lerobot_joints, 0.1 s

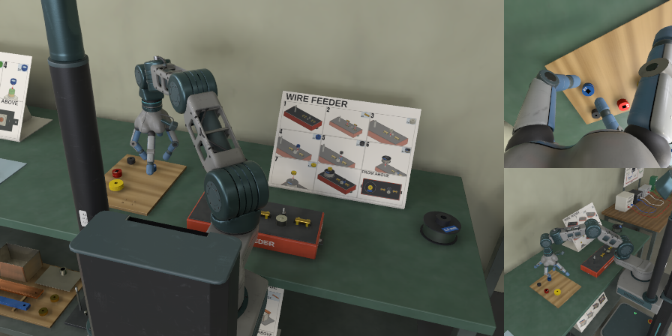R joints 1 -47 47 61 -1 72 -61, 569 359 75, -1 0 -100, -31 95 0, 44, tips 0 -31 157, 124 0 138, 0 31 157, -124 0 138. Torso joints 577. Base. Camera -602 -228 816, 83 19 -52, 25 -97 5
{"j1.pos": 0.6, "j2.pos": -46.6, "j3.pos": 46.9, "j4.pos": 61.3, "j5.pos": -1.1, "j6.pos": 72.4, "j7.pos": -60.7, "grip.pos": 27, "thumb_x.pos": 0.0, "thumb_y.pos": -31.3, "thumb_z.pos": 157.1, "index_x.pos": 123.9, "index_y.pos": 0.0, "index_z.pos": 138.3, "middle_x.pos": 0.0, "middle_y.pos": 31.4, "middle_z.pos": 157.0, "ring_x.pos": -123.9, "ring_y.pos": 0.0, "ring_z.pos": 138.3, "t1.pos": 577.3, "forward.pos": 0.0, "left.pos": 0.0, "turn_left.pos": 0.0}

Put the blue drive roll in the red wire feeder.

{"j1.pos": -3.1, "j2.pos": -43.1, "j3.pos": 50.2, "j4.pos": 56.4, "j5.pos": -0.8, "j6.pos": 73.5, "j7.pos": -63.8, "grip.pos": 27, "thumb_x.pos": 0.0, "thumb_y.pos": -31.3, "thumb_z.pos": 157.1, "index_x.pos": 123.9, "index_y.pos": 0.0, "index_z.pos": 137.7, "middle_x.pos": 0.0, "middle_y.pos": 31.5, "middle_z.pos": 156.9, "ring_x.pos": -123.9, "ring_y.pos": 0.0, "ring_z.pos": 137.7, "t1.pos": 577.4, "forward.pos": 0.0, "left.pos": 0.0, "turn_left.pos": 0.0}
